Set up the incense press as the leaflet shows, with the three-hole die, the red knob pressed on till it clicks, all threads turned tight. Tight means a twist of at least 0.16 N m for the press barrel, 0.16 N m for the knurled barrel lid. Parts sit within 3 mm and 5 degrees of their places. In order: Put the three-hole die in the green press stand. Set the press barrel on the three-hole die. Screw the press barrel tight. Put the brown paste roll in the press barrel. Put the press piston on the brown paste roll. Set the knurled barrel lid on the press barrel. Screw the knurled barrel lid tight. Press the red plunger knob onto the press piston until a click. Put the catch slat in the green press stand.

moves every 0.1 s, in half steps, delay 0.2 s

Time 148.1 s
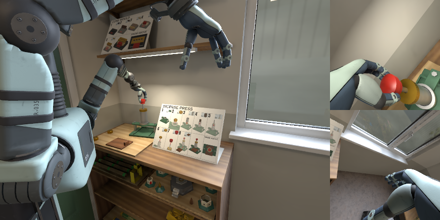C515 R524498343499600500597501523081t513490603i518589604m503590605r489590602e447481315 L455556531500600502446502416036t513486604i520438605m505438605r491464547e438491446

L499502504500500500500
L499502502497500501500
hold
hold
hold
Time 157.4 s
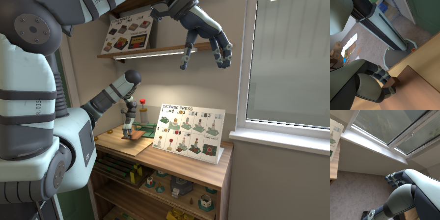C515 R524498344499600500597501523081t513490603i518589604m503590605r489590602e446481315 L437602477506598521530478593010t512472604i519450605m505449605r492464547e458509444

Lt502483494
hold
Lt501485495i499507498m499508497
Lt501486495i500506498m499507497
L498502499t501487495
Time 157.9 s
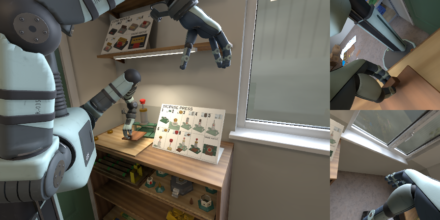C515 R524498344499600500597501523081t513490603i518589604m503590605r489590602e446480315 L437602477506598521531478593010t512472604i519449605m506449605r492464547e457509444

L499506502500500500500t501487496i500505498m500506497
L499510502
L499510502498500499500t501484494i499505498m499507497
L500508504t502482494i498506498m499508497
L500508504t502482493
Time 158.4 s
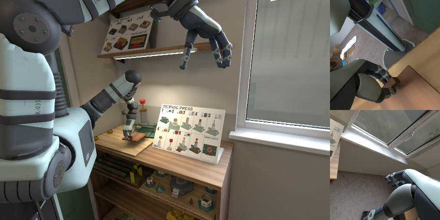C515 R524498344499600500597501523081t513490603i518589604m503590605r489590602e446480315 L437605478506598520531479593010t512473604i520450605m506449605r492464547e458510446

L500508504500500500500t502480492i499508497m500509496
L500506506t502481493
L502506507500500500500
L502506507
L502506507t502483493i498507498
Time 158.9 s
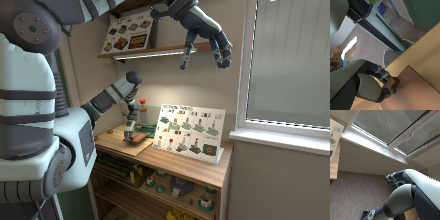C515 R524498344499600500597501523081t513490603i518589604m503590605r489590602e446480315 L438607480506598519531480593010t512472604i520450605m506449605r492464547e458511448

L502504507500500500500t502483494i498506498m499508496
L502502507t501484494
L501502509
L501502509t501483494
L501502509t502482493i499508497m499509496
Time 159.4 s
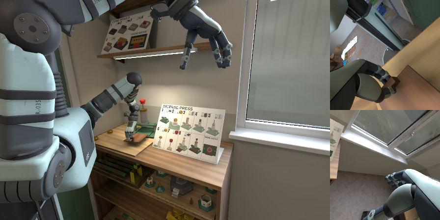C515 R524498344499600500597501523081t513490603i518589604m503590605r489590602e446480315 L439609482505598519531481593010t513472604i519449605m505449605r492464547e457513452

Lt502481493
hold
Lt502481492
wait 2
Lt502480492i499509497m500510496
Lt502479491m500511495
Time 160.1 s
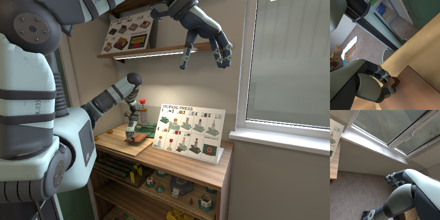C515 R524498344499600500597501523081t513490603i518589604m503590605r489590602e446480315 L439609484505598519531481593010t512472604i520449605m505449605r492464547e457514453

L501498503t502478491i499510497
L504500512t502479492i498509497
L508500524
L510502531t502482493i499508497m499509496
L510502536503500499500t502484494i499507498
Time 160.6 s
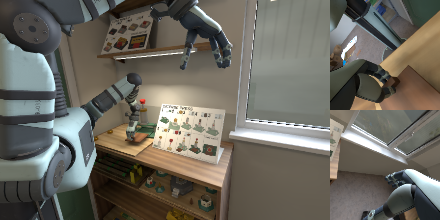C515 R524498344499600500597501523081t513490603i518589604m503590605r489590602e446480315 L440609487505598519531481593010t512472604i519449605m506449605r492464547e456514455

L510502536t501485495i499506498m499508497
L510502531504500500500t501486495
L506500519m499507497
L503500510t501487495
L501498503t501486495
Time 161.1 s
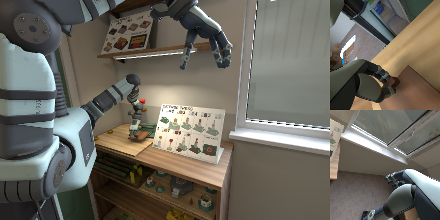C515 R524498344499600500597501523081t513490603i518589604m503590605r489590602e446480315 L443610495506598520531479593010t512472604i520449605m505449605r492464547e454515461

Lt501484494m500508496
Lt502481493i499508497m500509496
Lt502480493i499509497m500510496
L499498502503500499500t501489497i500505499m500505498
L502498507508500496500t500499500i500501500m500501500
L504500512512502496500t500501500i500499500m499500500
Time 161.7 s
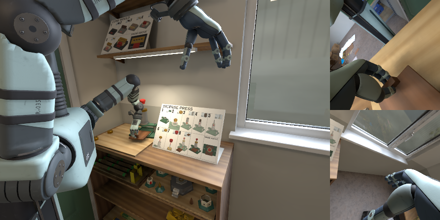C515 R524498344499600500597501523081t513490603i518589604m503590605r489590602e446480315 L443611496506598521530478593010t512472604i520449605m506449605r492464547e453516462

L505500517515502495500i499499500m499499500
L507500522517500495500t500500499i499499499
L508498524517500494500t500500499i500499499m500499499
L508498524517500494500t500504499i500495499m500496499
L506500524517500494500t500507500i500493500m501493499r500501504
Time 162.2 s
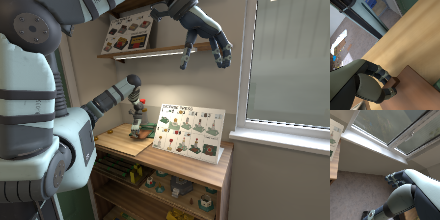C515 R524498344499600500597501523081t513490603i518589604m503590605r489590602e446480315 L445611502510594533530465589015t512474604i519447605m505447605r492464547e455516459

L506502524517500494500r500502505
L506502524517500494500t500503501i500498501r500502506
L508500520517500495500m500499501r500501505
L503500514512500496500m500501501
L502500507508500496500
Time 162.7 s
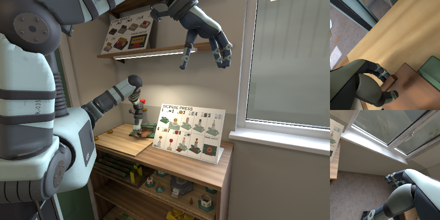C515 R524498344499600500597501523081t513490603i518589604m503590605r489590602e446480315 L448611509515587547528450582028t512481605i519441605m506440605r492466553e457517457

Li501500500r500500501
hold
hold
L500498500
L500498504
L500498506
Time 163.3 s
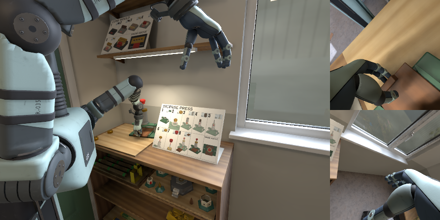C515 R524498344499600500597501523081t513490603i518589604m503590605r489590602e446480315 L448611510516585550527447580027t512481605i520441606m506441605r492466555e458517456

L502498507
L502498507
L502498507
L502498507
L502498507
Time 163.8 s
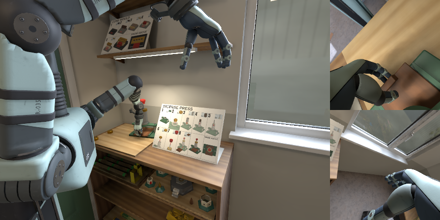C515 R524498344499600500597501523081t513490603i518589604m503590605r489590602e446480315 L449611513516585550527447580027t512481605i520441606m506441606r492466555e457517458

L501498509i499501500
L497500497
Li499503500m499503499
L499500497i500503499
hold
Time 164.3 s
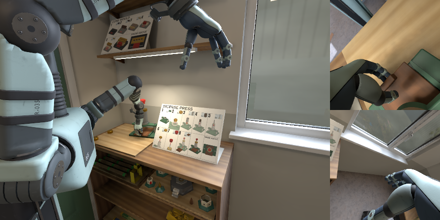C515 R524498344499600500597501523081t513490603i518589604m503590605r489590602e446480315 L449611513516585550527448581028t512481605i520439606m506440606r492466555e457517458

Lm500501500
Li500501500
L498492499
L498480499
L496464494498492499500m501502500
L488450487496480500500
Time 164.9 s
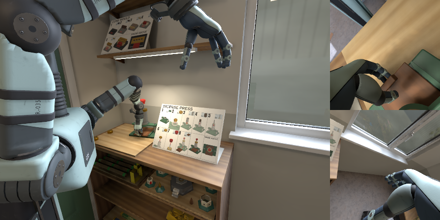C515 R524498344499600500597501523081t513490603i518589604m503590605r489590602e446480315 L449610513516585550527447581027t512481605i520441605m505441605r492466555e456516458

L480452478490464503500
L474464471486450503500m500499500
L473476471483442500500
L472482472482438497500
L472484472482438497500i500499500
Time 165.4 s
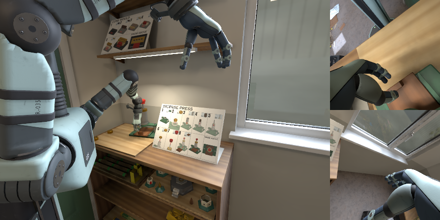C515 R524498344499600500597501523081t513490603i518589604m503590605r489590602e446480315 L444600508501589546502454589026t512481605i520442605m506442605r492466555e449507458

L473484471484440496500
L473486471485444494500
L473488471488452493500
L477492476491464495500
L483498483495476496500
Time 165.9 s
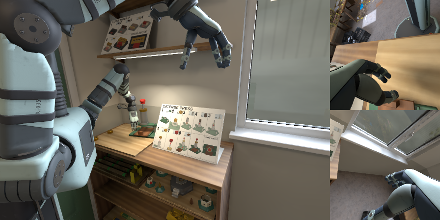C515 R524498344499600500597501523081t513490603i518589604m503590605r489590602e446480315 L437597500484595527453469582027t512481605i520441605m506441605r492466555e436499462

L489502490496488499500
L494500493
hold
hold
hold
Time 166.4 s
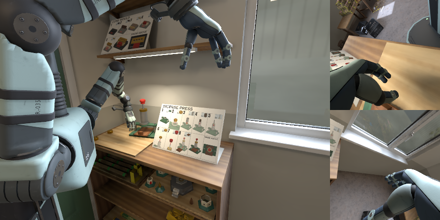C515 R524498344499600500597501523081t513490603i518589604m503590605r489590602e447481315 L434597497483596521440473575027t512481605i520441605m506441605r492466555e434498463

hold
hold
hold
hold
hold
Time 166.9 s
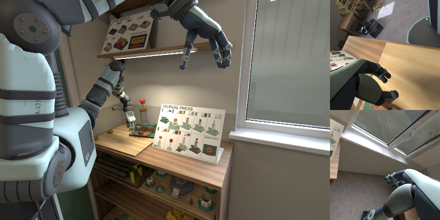C515 R524498344499600500597501523081t513490603i518589604m503590605r489590602e446481315 L434596497483596521440473575027t512481605i520441605m506441605r492466555e434498463

hold
hold
